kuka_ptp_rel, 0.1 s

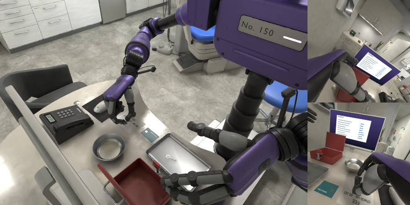R joints -2 62 -11 131 35 -42 57, 646 -361 50, 23 44 -87, 97 -2 25, 4, tips 30 59 195, 31 102 198, 11 78 112, -17 74 100, -38 72 91. L joints 26 8 -15 134 24 -78 83, 729 61 329, 31 -90 -32, -93 -35 8, 168, tips 26 18 216, 37 -182 218, 7 -183 219, -22 -184 213, -49 -181 180. Torso joints 395. Camera 1021 235 828, -51 -52 -68, -72 70 1

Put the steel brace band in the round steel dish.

R: PTP_REL {A1 1.61, A2 -2.71, A3 -0.70, A4 -0.83, A5 -2.75, A6 0.48, A7 -0.62}
R: GRIP(0.0)
R: SET_index({index_x 0.3, index_y -2.0, index_z -1.5})
L: PTP_REL {A1 -0.01, A2 0.00, A3 -0.01, A4 0.08, A5 -0.02, A6 -0.03, A7 0.02}
